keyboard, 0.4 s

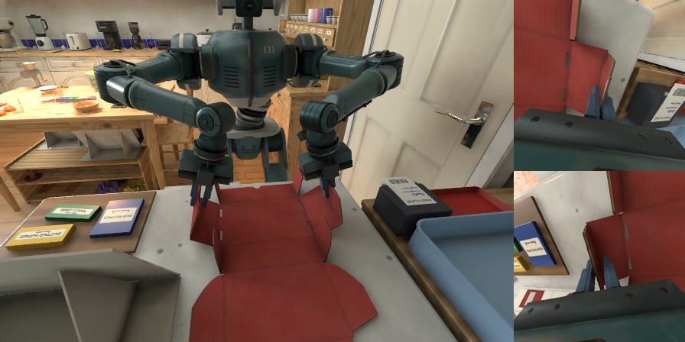R -134 373 445, -27 96 -3, 95 27 12, 16. L 184 374 485, 27 96 5, 95 -28 12, 2. Base. Camera 448, 0 54 84, 100 -1 0

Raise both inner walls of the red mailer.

R> a12 r23 s1 i1 l6 z26 L> d11 r25 w1 k1 j6 z44
